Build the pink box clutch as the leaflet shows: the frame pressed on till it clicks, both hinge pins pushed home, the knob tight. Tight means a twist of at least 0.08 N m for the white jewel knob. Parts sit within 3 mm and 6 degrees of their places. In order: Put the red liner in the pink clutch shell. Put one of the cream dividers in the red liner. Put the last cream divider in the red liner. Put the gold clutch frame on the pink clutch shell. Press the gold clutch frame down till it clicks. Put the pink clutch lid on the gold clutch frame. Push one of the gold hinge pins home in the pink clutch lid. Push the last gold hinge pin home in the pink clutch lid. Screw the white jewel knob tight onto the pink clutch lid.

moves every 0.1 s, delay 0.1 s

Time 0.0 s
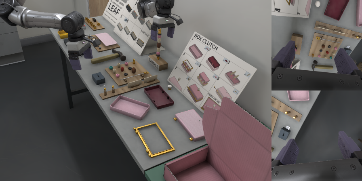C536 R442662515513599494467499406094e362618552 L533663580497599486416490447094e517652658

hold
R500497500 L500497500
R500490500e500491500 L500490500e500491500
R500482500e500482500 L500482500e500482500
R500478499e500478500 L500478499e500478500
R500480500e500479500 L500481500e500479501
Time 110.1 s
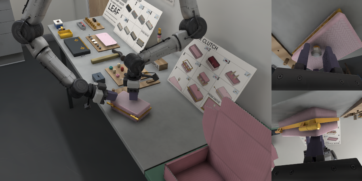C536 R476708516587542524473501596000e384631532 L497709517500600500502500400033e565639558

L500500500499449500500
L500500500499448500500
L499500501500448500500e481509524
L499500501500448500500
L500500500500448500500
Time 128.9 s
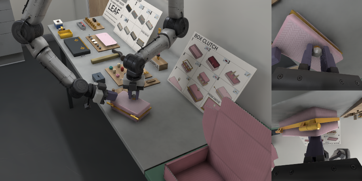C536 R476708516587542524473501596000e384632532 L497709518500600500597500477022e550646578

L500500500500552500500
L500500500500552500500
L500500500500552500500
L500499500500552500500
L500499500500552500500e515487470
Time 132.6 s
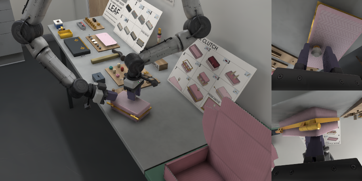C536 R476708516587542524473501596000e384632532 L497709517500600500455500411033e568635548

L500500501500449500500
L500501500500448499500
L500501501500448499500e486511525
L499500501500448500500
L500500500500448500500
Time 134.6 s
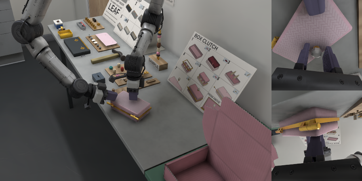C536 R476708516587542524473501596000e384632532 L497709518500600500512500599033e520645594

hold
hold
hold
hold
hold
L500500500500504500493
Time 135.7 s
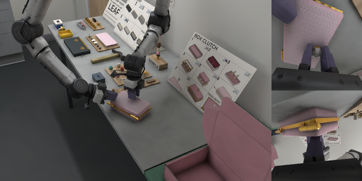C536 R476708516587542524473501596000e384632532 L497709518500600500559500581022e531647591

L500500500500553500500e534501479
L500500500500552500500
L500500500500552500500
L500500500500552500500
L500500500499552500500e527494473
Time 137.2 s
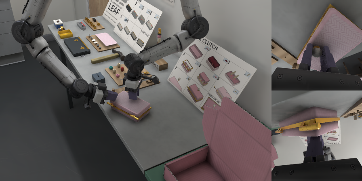C536 R476708516587542524473501596000e384632532 L498709518501600500460500409023e567636550

L499499500500552501500
L500499500499552500500
L500499501499552500500
L500499501500552500500
L500499501500551500500
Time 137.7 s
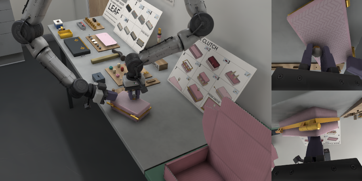C536 R476708516587542524473501596000e384632532 L497709518500600499402500483023e568626535

L500499501500548500500
L500499500501531500500e497491488
L500499500501512500500
hold
hold
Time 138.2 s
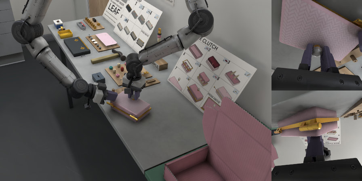C536 R476708516587542524473501596000e384632532 L498709517500600500411500546023e566620526

L499499501500501500515
L499499501500501500511
hold
L500500501
hold
hold
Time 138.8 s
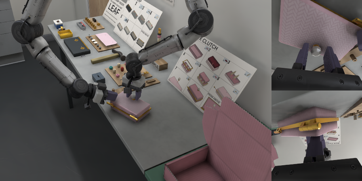C536 R476708516587542524473501596000e384632532 L497709518500600500411500547038e566620526

L500498501
L500494501
R499504501 L500489500
R498502501 L500484500
R494497500500500502524 L501479501
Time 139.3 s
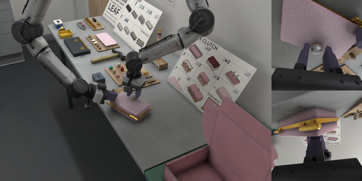C536 R476708516587542524473500596000e384632532 L497707518500600500412500547033e567619525

R491490499 L503475503
R486482496 L507472505
R479478494 L512470509
R474476493 L515470512
R472476493 L517472514
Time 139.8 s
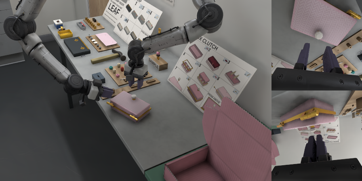C536 R470702515586544524473500596009e376626531 L500693520500600500412500547033e575613523

R476480494e478479495 L516477512
R483486496 L511485509
R490492497 L507492506
R496497499
hold
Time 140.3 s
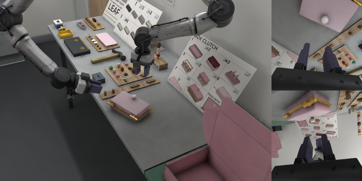C536 R459692512586544524473500596024e366616529 L507682526500600500412500547033e584607523

R501500500 L500500500
hold
hold
hold
hold
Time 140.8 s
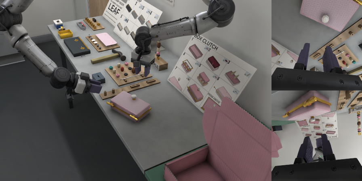C536 R459692512587544524473500596024e366616529 L507682526500600500412500547033e584607523

hold
hold
hold
hold
hold
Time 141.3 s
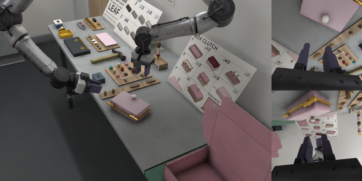C536 R459692512587544524473500596024e366616529 L507682526500600500412500547033e584607523

done
